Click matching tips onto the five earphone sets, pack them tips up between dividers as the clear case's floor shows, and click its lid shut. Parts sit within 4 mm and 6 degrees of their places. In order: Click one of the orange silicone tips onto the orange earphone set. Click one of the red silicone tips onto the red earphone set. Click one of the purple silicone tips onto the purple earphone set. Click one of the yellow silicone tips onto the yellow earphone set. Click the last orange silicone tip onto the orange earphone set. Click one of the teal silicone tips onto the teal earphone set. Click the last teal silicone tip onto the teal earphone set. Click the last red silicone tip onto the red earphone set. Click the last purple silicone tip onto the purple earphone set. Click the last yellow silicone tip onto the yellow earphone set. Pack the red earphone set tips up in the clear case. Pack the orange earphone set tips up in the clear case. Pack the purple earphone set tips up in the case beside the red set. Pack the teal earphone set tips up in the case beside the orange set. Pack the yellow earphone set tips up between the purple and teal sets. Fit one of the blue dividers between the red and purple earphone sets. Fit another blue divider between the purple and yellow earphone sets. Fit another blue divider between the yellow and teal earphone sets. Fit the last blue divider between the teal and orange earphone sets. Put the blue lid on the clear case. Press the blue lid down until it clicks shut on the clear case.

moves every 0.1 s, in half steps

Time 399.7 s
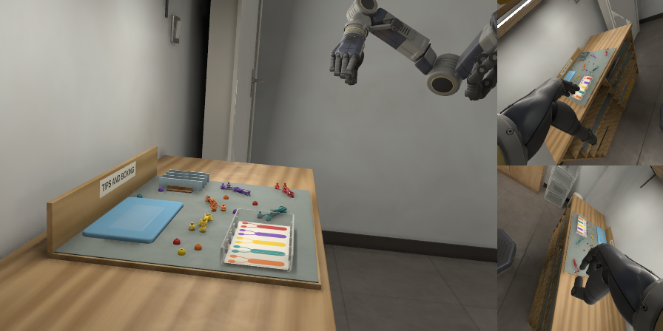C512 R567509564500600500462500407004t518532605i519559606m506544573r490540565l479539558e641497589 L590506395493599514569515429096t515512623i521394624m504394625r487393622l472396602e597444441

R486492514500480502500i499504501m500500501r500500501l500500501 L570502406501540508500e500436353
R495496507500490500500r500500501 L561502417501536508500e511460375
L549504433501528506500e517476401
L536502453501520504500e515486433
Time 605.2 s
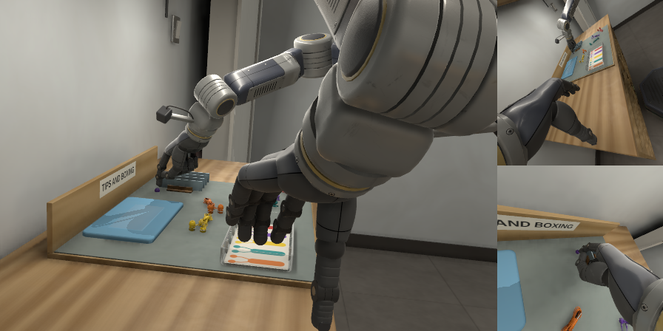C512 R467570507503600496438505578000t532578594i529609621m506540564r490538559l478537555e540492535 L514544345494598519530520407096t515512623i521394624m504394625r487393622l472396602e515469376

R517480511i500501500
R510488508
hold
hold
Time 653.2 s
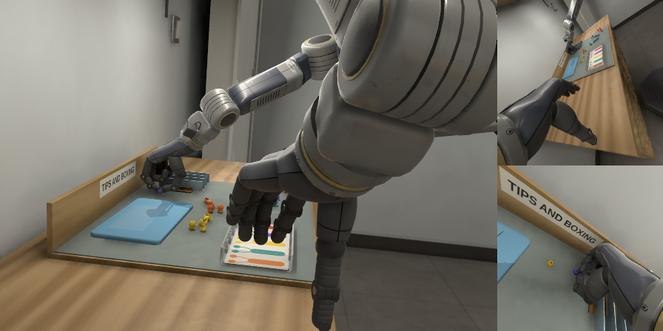C512 R457575510496600501403496523000t517536606i519555608m507543571r490540563l478539557e546492541 L514543345494598519530520407096t515512623i521394624m504394625r487393622l472396602e515469376

hold
hold
hold
R507494511
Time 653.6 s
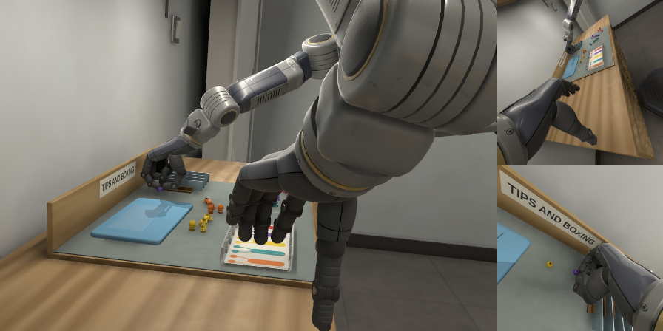C512 R457575510496600501403496523000t517536606i519555608m507543571r490540563l478539557e546492541 L514543345494598519530520407096t515512623i521394624m504394625r487393622l472396602e515469376

R511488520t500501500i500499500
R513490524t500499500i500501500
R513494520t500497500i500503500
R507498513t500495501i499505500
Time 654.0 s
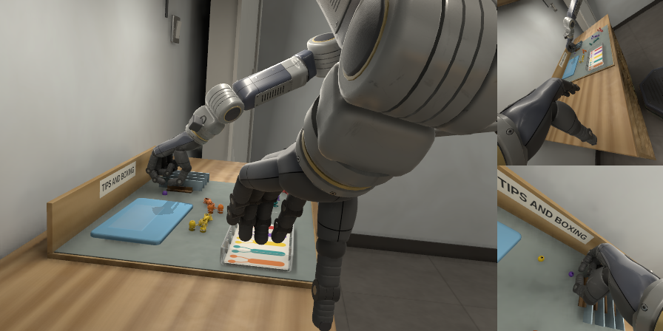C512 R459573515496600501403496523000t517535606i519557608m507543571r490540563l478539557e549491544 L514543345494598519530520407096t515512623i521394624m504394625r487393622l472396602e515469376

Ri499507500m500500502r500500501l500500501
Rt500497500r500500502l500500502
R502498500m500500502
Rm500500502r500500502
Rl501500501
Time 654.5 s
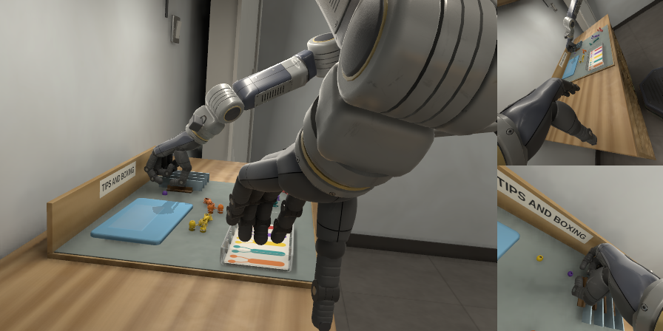C512 R459573515496600501403496523007t517531606i518563608m507543573r490540565l478539559e550491544 L514543345494598519530520407096t515512623i521394624m504394625r487393622l472396602e515469376

R502498500498498500500
R502498498498492500500e500496500 Le500500502
R502500498500484500500e500496500
R501504496500470500500
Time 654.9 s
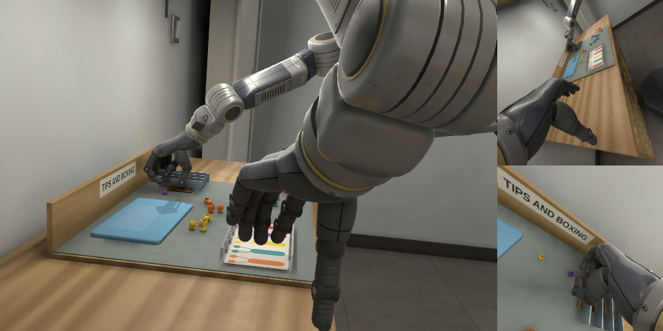C512 R459573515496600501402496517007t517531606i518563608m507543574r490540566l479539559e550490545 L514543345494598519530520407096t515512623i521394624m504394625r487393622l472396602e515469376

R501508494500462500500
R501508494500464502500
R501504494500470502500
R501502496500478500500
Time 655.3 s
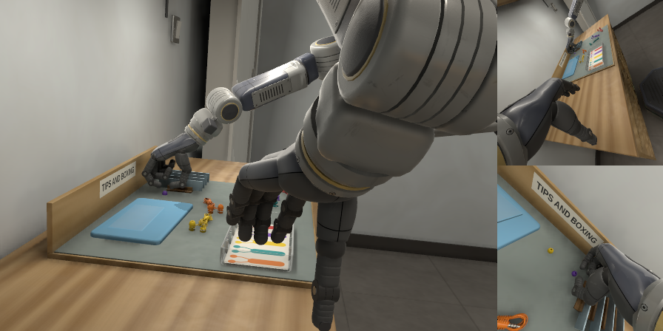C512 R458575513496600499401496491007t517531606i518563608m507543574r490540566l479539559e552493546 L514543345494598519530520407096t515512623i521394624m504394625r487393622l472396602e515469376

R502502498500486500500e500512500
R502500498500492502500
R502498500
hold
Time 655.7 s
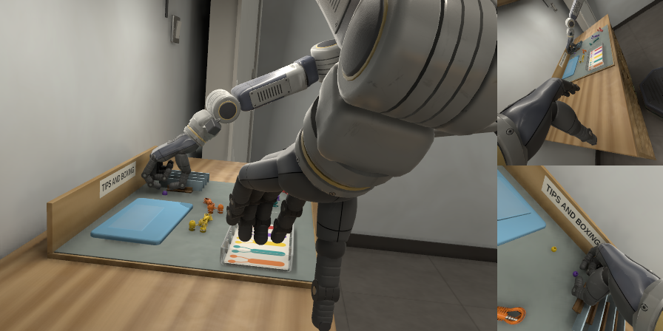C512 R458575513495600499401495484007t517531606i518563608m507543574r490540566l479539559e552494547 L514543345494598519530520407096t515512623i521394624m504394625r487393622l472396602e515469376

hold
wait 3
R503502495
R502504491
R502508491
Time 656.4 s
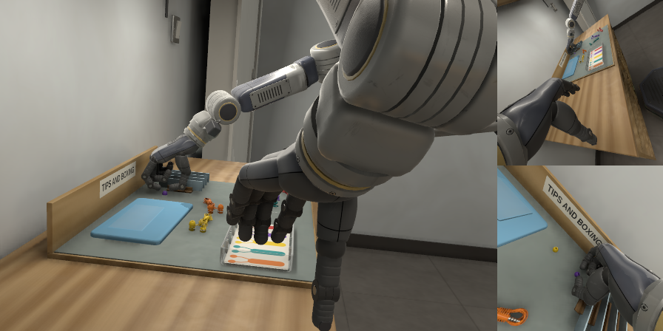C512 R458576512495600499401495484007t517531606i518563608m507543574r490540566l479539559e552494546 L514543345494598519530520407096t515512623i521394624m504394625r487393622l472396602e515469376

R502510498
R502508500
R502506500
hold
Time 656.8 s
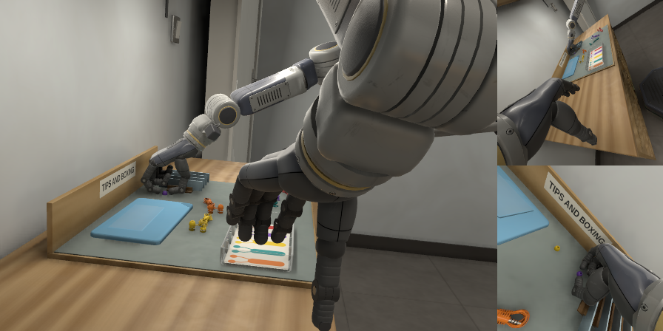C512 R458578512495600499401495484007t517531606i518563608m507543574r490540566l479539559e552496546 L514543345494598519530520407096t515512623i521394624m504394625r487393622l472396602e515469376

hold
hold
hold
R502500500
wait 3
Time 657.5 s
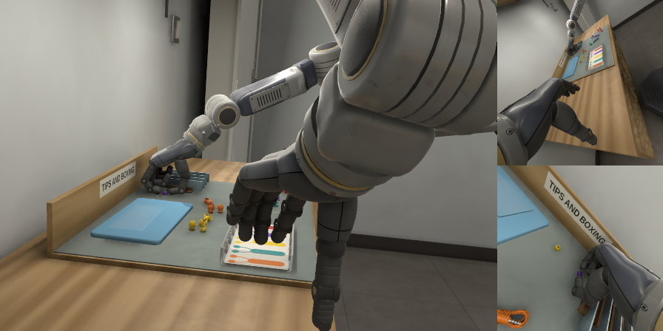C512 R458578512495600499401495484007t517531606i518563608m507543574r490540566l479539559e552496546 L514543345494598519530520407096t515512623i521394624m504394625r487393622l472396602e515469376

Rt501504500i501495500
hold
Rt500504500i500495500
Ri500495500
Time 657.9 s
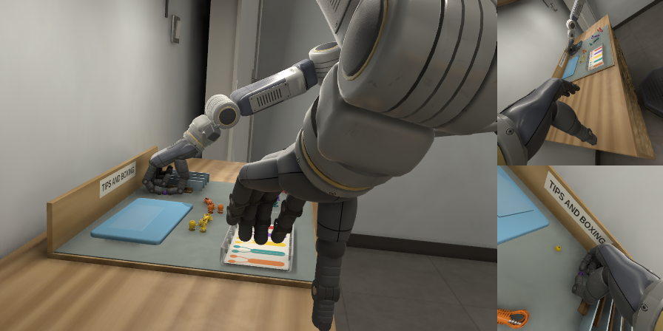C512 R458578512495600499401495484001t518535606i518558608m507543574r490540566l479539559e552496546 L514543345494598519530520407096t515512623i521394624m504394625r487393622l472396602e515469376

Rt500502500i501495500
Ri501495500
Rt500502501i500495500
Rt500503501i500497500
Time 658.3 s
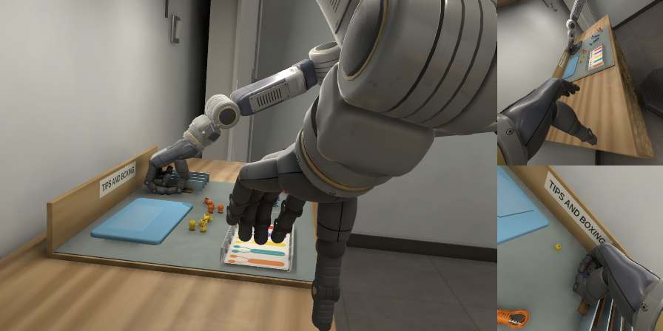C512 R458578512495600499401495484000t518537606i519553608m507543574r490540566l479539559e552496546 L514543345494598519530520407096t515512623i521394624m504394625r487393622l472396602e515469376

Rt500503500
Rt500504500
Rt500505500
Rt500501499i500498499
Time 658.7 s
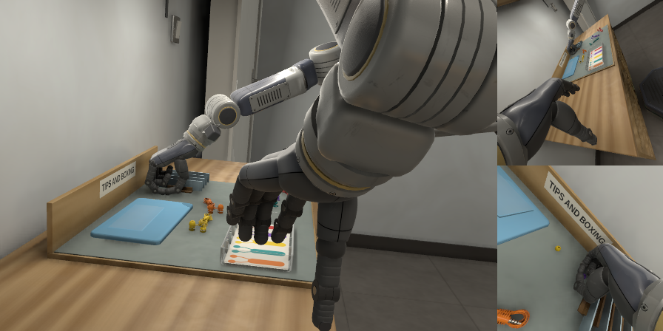C512 R458578512495600499401495484000t517540607i519552608m507543574r490540566l479539559e552496546 L514543345494598519530520407096t515512623i521394624m504394625r487393622l472396602e515469376

Rt500501499m500500498r500500499l500500499
Rr500500498l500500498
Rm500500497
Rr500501498
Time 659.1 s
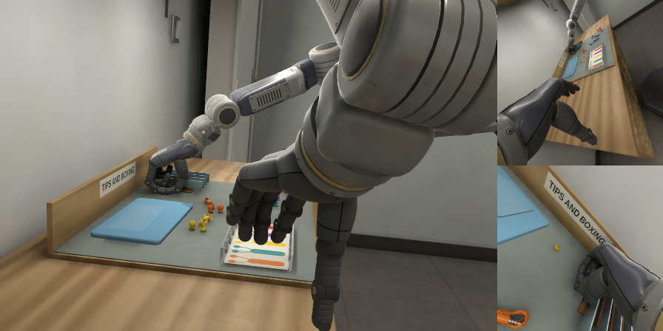C512 R458578512495600499401495484000t517539607i519551608m507543572r491540564l479539558e552496546 L514543345494598519530520407096t515512623i521394624m504394625r487393622l472396602e515469376

Rl500500499
hold
hold
R504488499
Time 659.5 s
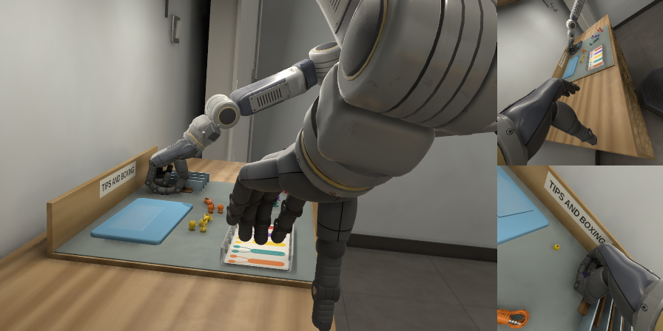C512 R458578512495600499401495484000t517540607i519551608m507543571r491541563l479539557e552496546 L514543345494598519530520407096t515512623i521394624m504394625r487393622l472396602e515469376

R503476503t500498499i500503499m499500501r499500501l500500501
R502474516500502500500t500494501i499508500m499500502r499500502l500500502e503488503
R502482526t500492500i498511500e505494505
R504488526i499509500m500500502r500500502l500500502e508504507
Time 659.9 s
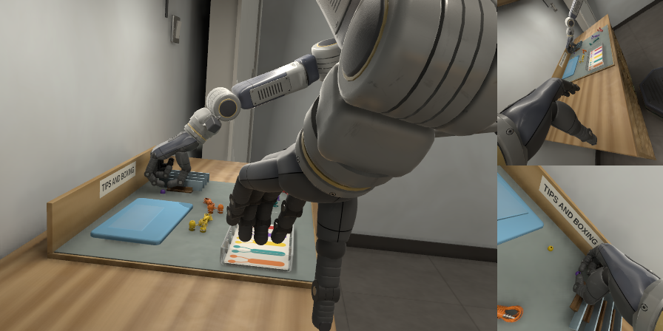C512 R458574515495600499401495485001t517535607i518558608m506543572r490541564l478539558e553493547 L514544345494598519530520407096t515512623i521394624m504394625r487393622l472396602e515469376

R502492518m500500502e507504505
R502496510r500499501
hold
hold
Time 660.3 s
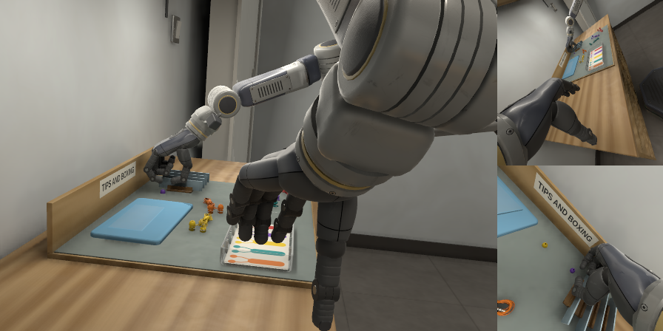C512 R458573517495600499401495485007t517531606i518563607m506543574r490540566l478539560e554494548 L514543345494598519530520407096t515512623i521394624m504394625r487393622l472396602e515469376

hold
R501502496
R502506491
R502510491
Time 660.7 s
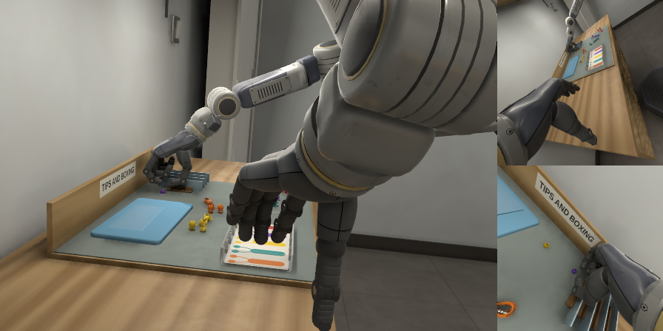C512 R458574516495600499401495485007t517531606i518563607m506543574r490540566l478539560e554494548 L514543345494598519530520407096t515512623i521394624m504394625r487393622l472396602e515469376

R500508492
R501504496
hold
hold
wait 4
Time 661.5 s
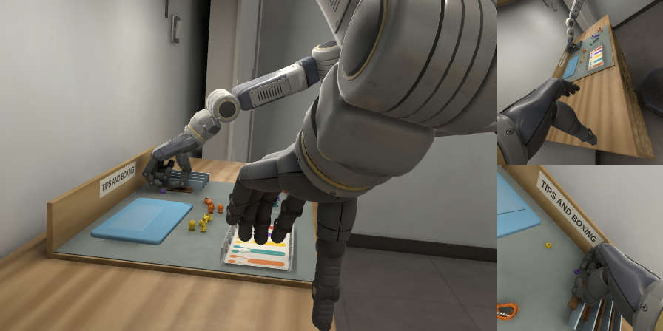C512 R458575516495600499401495485007t517531606i518563607m506543574r490540566l478539560e553495547 L514543345494598519530520407096t515512623i521394624m504394625r487393622l472396602e515469376

R497502495
R492506490500498500500
R494508491
R500510498
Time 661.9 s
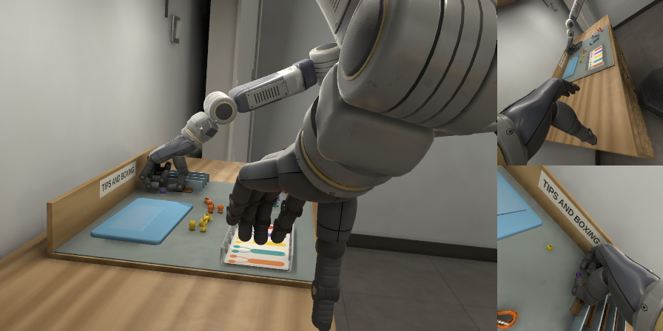C512 R457577514496600499401496484007t517531606i518563607m506543574r490540566l478539560e552496546 L514543345494598519530520407096t515512623i521394624m504394625r487393622l472396602e515469376

R502508502
R502506502
hold
hold
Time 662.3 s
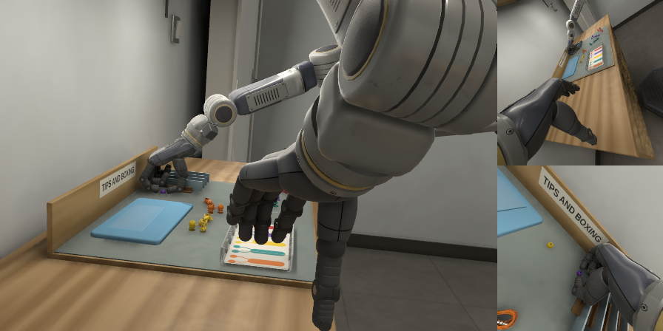C512 R457578514496600499401495484007t517531606i518563607m506543574r490540566l478539560e552497546 L514543345494598519530520407096t515512623i521394624m504394625r487393622l472396602e515469376

Rt501501500
Rt500505500i500496500
hold
Ri500495500
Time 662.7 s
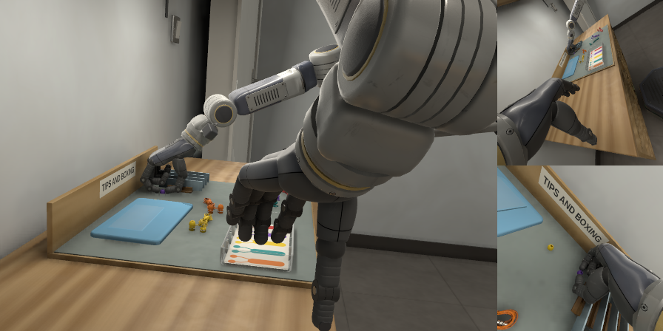C512 R457578514496600499401496484001t517535606i518560608m506543574r490540566l478539560e552497546 L514543345494598519530520407096t515512623i521394624m504394625r487393622l472396602e515469376

Ri500495500
hold
Rt500498499i500499499m500501500
Rm500501498r500500498l501500498
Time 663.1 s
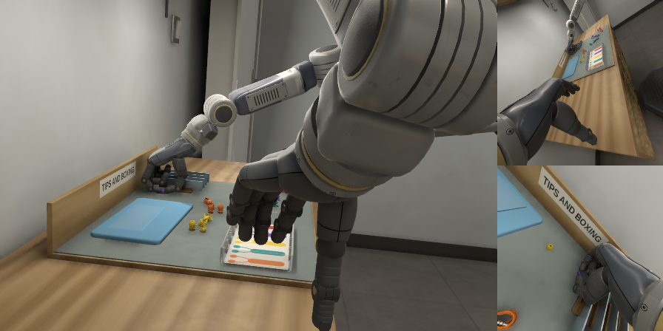C512 R457578514496600499401495484001t517535606i518558608m506543574r490540566l478539560e552497546 L514543345494598519530520407096t515512623i521394624m504394625r487393622l472396602e515469376

Rt500501499i500499499m500500497
Rt500501500i500498500r500500497
Rm500500498r500501498l500500499
Rl500500499
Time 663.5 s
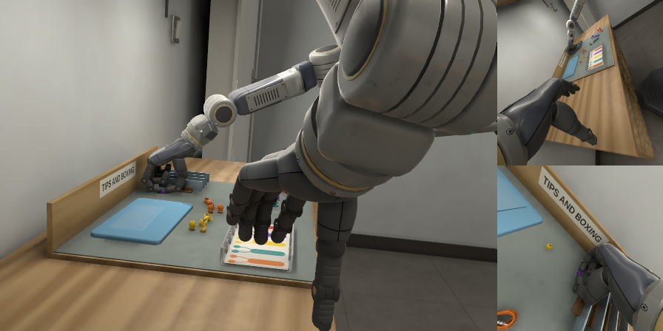C512 R457578514496600499401495484001t517535606i518557608m506544571r490540563l479539557e552497546 L514543345494598519530520407096t515512623i521394624m504394625r487393622l472396602e515469376

hold
Rt500502499
hold
hold
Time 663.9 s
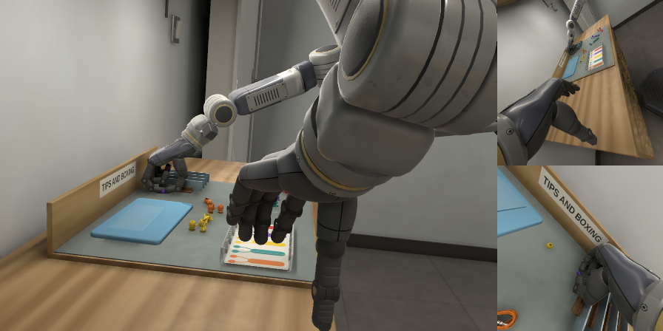C512 R457578514496600499401495484000t517535606i518557608m506544571r490541563l479539557e552497546 L514543345494598519530520407096t515512623i521394624m504394625r487393622l472396602e515469376

R502490500
R502484500i500498499
R502482500
R502484500
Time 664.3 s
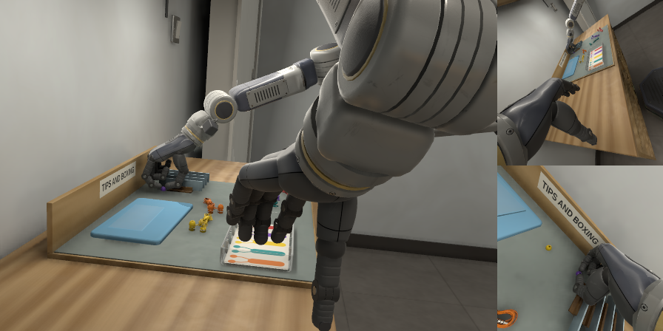C512 R457575514495600499401495484000t517535606i519557608m506544570r490541563l479539557e552496546 L514543345494598519530520407096t515512623i521394624m504394625r487393622l472396602e515469376

R502490500
hold
hold
R519486504500504500500e506476507
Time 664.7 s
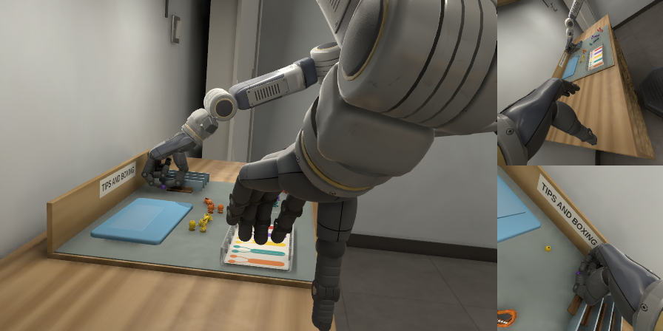C512 R457574514496600499401496484000t517535606i519556608m506544570r490541563l479539557e552496547 L514543345494598519530520407096t515512623i521394624m504394625r487393622l472396602e515469376

R539474510500510500500
R568464520500518500500
R594462524500524498500
R609474529500530498500
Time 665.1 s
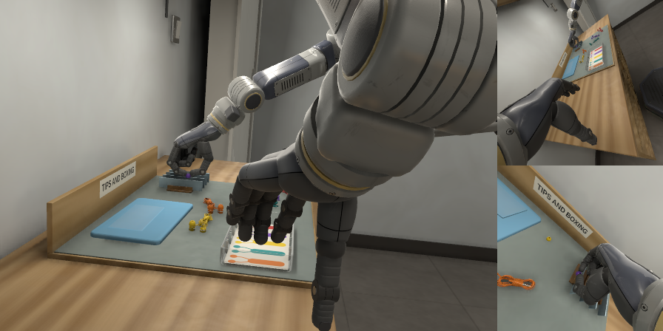C512 R473567519496600500400496499000t517535606i519556608m506544570r490541563l479539557e562484552 L514543345494598519530520407096t515512623i521394624m504394625r487393622l472396602e515469376

R616490532500536498500e584480535
R616500532500538498500e585502532
R609506531500534498500e584512526
R592510525500526498500e572514519
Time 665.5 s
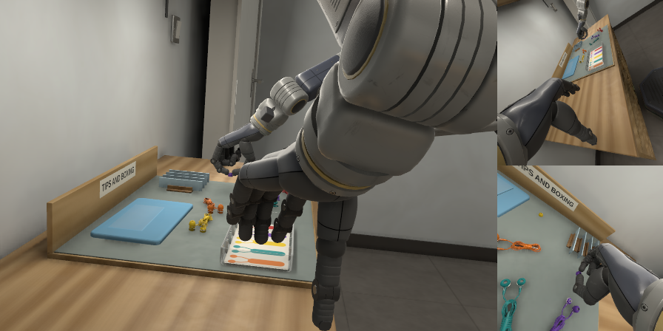C512 R498568526496600501403496525000t517535606i519556608m506544570r490541563l479539557e581483560 L514544345494598519530520407096t515512623i521394624m504394625r487393622l472396602e515469376

R574516520500520498500e560518513
R550516513500512498500e536516506
R530512508500506498500
R515506503
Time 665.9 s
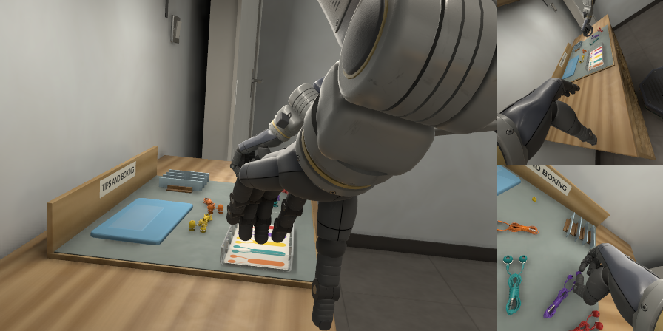C512 R507570529497600501406497533000t517535606i519556608m506544570r490541563l479539557e591486562 L514543345494598519530520407096t515512623i521394624m504394625r487393622l472396602e515469376

R506502501500502500500
hold
hold
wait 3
R503502493
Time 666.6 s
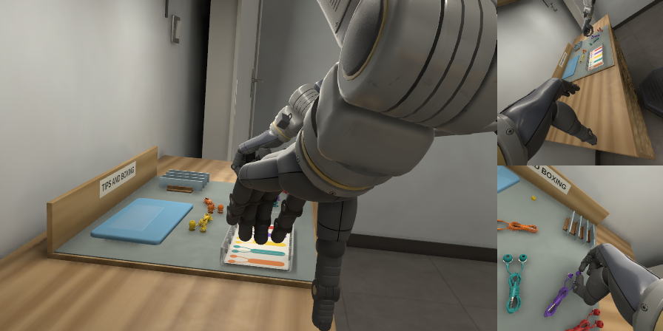C512 R507571529497600501406497534000t517535606i519557608m506544570r490541563l479539557e592487562 L514543345494598519530520407096t515512623i521394624m504394625r487393622l472396602e515469376

R504504489
R503506487
R504508489
R503508495
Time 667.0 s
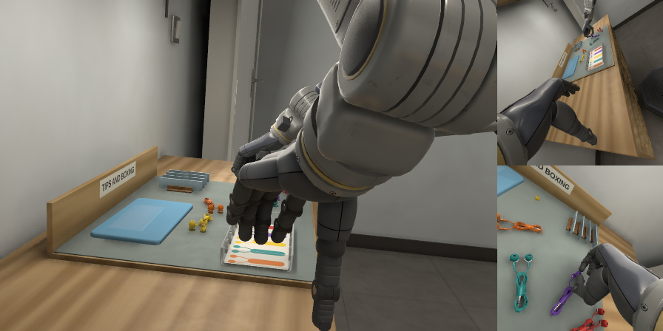C512 R508572527497600501406497533000t517535606i519557608m506544570r490541563l479539557e591489562 L514543345494598519530520407096t515512623i521394624m504394625r487393622l472396602e515469376

R500506500
R500504502
R500502502
R500502502
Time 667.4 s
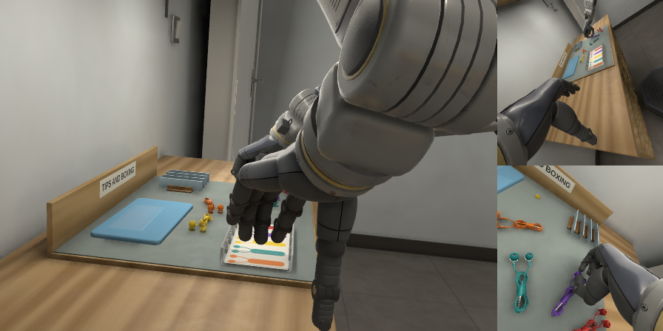C512 R507573527497600501406497534000t517535606i519557608m506544570r490541563l479539557e591490562 L514543345494598519530520407096t515512623i521394624m504394625r487393622l472396602e515469376

R500502502
R502502500
R502502500
Rt501501500
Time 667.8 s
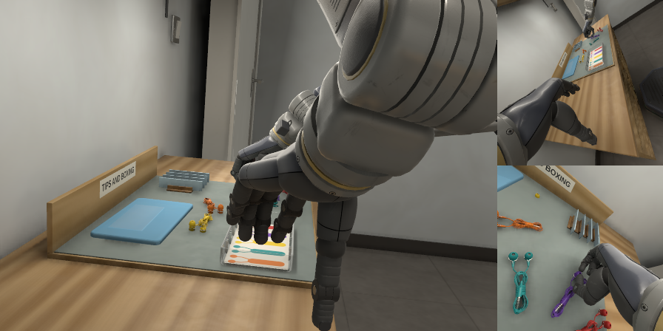C512 R507574527497600501406497534000t517535606i519557608m506544570r490541563l479539557e591491562 L514543345494598519530520407096t515512623i521394624m504394625r487393622l472396602e515469376

R502500500
hold
hold
hold
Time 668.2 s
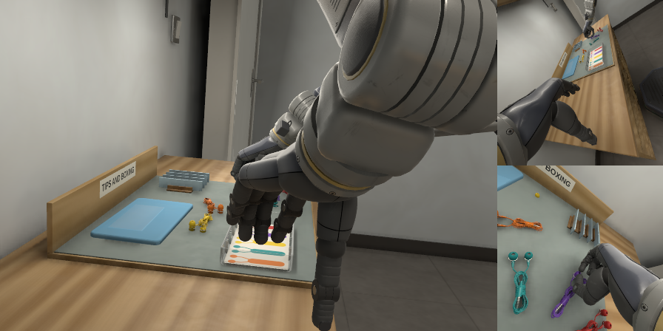C512 R507574527497600501406497534000t518535606i519556607m506544570r490541563l479539557e591491562 L514543345494598519530520407096t515512623i521394624m504394625r487393622l472396602e515469376

Rt500501500i500499500
Rt500499500i500501500
Rt500497500i500502500
Rt500496500i500504500
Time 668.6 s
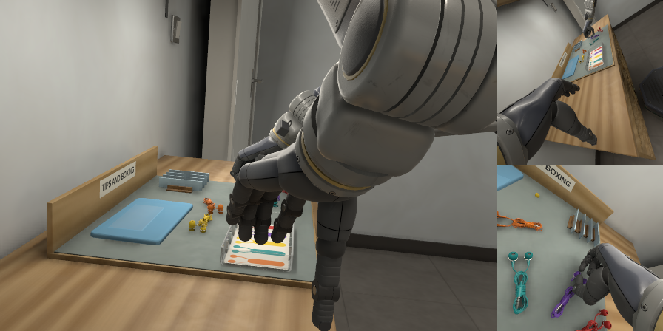C512 R507574527497600501406497534002t518533606i519557608m506544570r490541563l479539557e591491562 L514543345494598519530520407096t515512623i521394624m504394625r487393622l472396602e515469376

Ri499506500m500500502r500500501l500500501
Rr500500502l500500502
Rm500500502
Rm500500502r500500502
Rl501500501
R502498500
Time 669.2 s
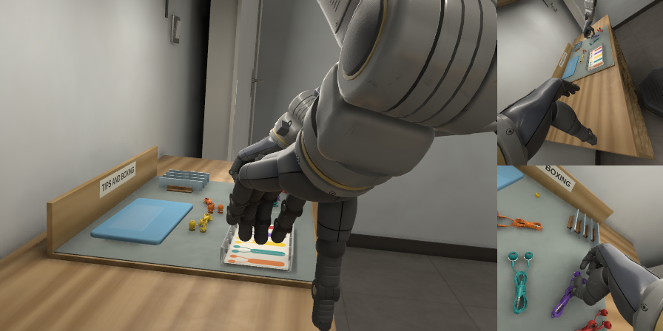C512 R507574527497600501406497534007t518531606i518563608m506544573r490541565l478539559e591491562 L514543345494598519530520407096t515512623i521394624m504394625r487393622l472396602e515469376

R502490502m500500501
R505484503
R505488505
R506494507
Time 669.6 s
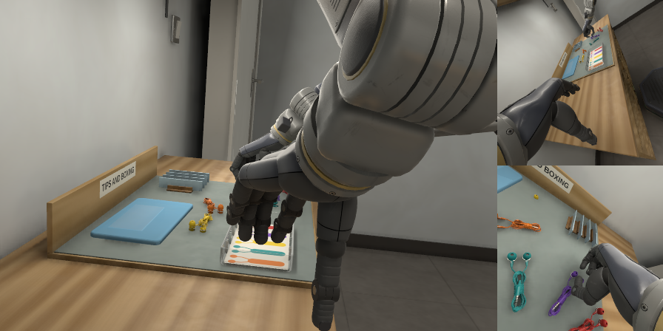C512 R508572528497600501406497534007t518531606i518563608m506543574r490541565l479539559e592489562 L514543345494598519530520407096t515512623i521394624m504394625r487393622l472396602e515469376

R505496505
hold
hold
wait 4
R499502494t500505500i501495500
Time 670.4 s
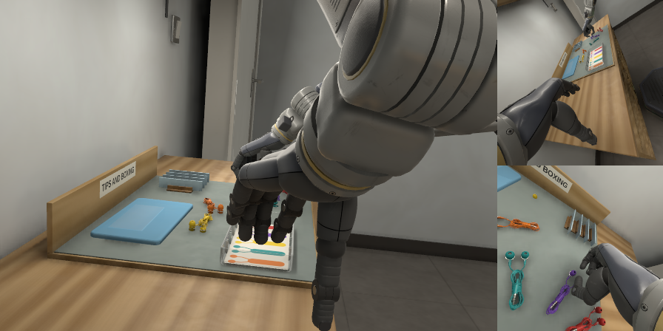C512 R508572528497600501406497534007t518531606i518563608m506543574r490541565l479539559e593488562 L514543345494598519530520407096t515512623i521394624m504394625r487393622l472396602e515469376

R495502487
Re483498498
R499500496i500495500
Ri500495500
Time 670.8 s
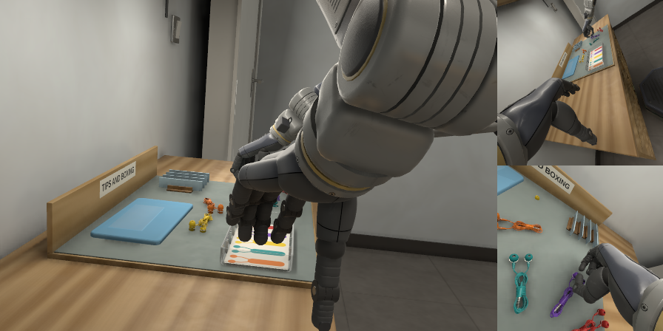C512 R507572527497600501406497534000t518536606i519557608m506543574r490541565l479539559e591489562 L514543345494598519530520407096t515512623i521394624m504394625r487393622l472396602e515469376

Rt500501500i500495500
Rt500502500i501495500
Rt500503500
Rt500503500
